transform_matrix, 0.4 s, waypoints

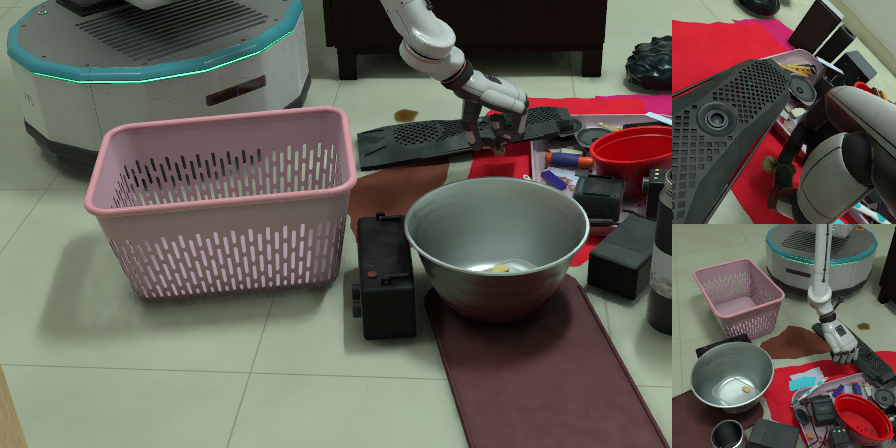R 670 363 44, 1 3 -100, 43 90 3, 0, tips 24 54 154, 27 72 156, 9 63 94, -14 59 84, -31 58 76. Camera 1921 -901 999, -70 48 -53, 60 79 -7
matrix: -0.903 0.429 0.014 0.670 0.429 0.903 0.031 0.363 0.001 0.034 -0.999 0.044; gripper: 0.000; thumb: 0.024 0.054 0.154; index: 0.027 0.072 0.156; middle: 0.009 0.063 0.094; ring: -0.014 0.059 0.084; little: -0.031 0.058 0.076

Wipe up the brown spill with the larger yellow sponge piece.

matrix: -0.904 0.428 0.014 0.669 0.428 0.903 0.032 0.364 0.001 0.034 -0.999 0.044; gripper: 0.001; thumb: 0.025 0.056 0.153; index: 0.028 0.070 0.155; middle: 0.009 0.062 0.094; ring: -0.015 0.060 0.084; little: -0.030 0.057 0.076
